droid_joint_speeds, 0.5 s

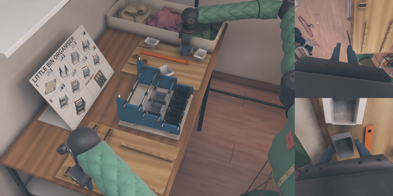R joints 77 108 -79 113 93 -86 21, 448 -767 37, 0 0 -100, 29 96 0, 68. L joints 119 32 -112 89 -66 86 13, 841 133 226, 0 1 -100, -62 -79 -1, 22. Torso joints 489. Camera 679 604 1105, -1 -69 -73, -100 2 0

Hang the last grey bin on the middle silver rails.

[0.00, 0.00, 0.00, -0.01, 0.00, 0.00, 0.00, 0.56, 0.00, 0.00, 0.00, 0.00, 0.00, 0.00, 0.00, 0.80, 0.000]
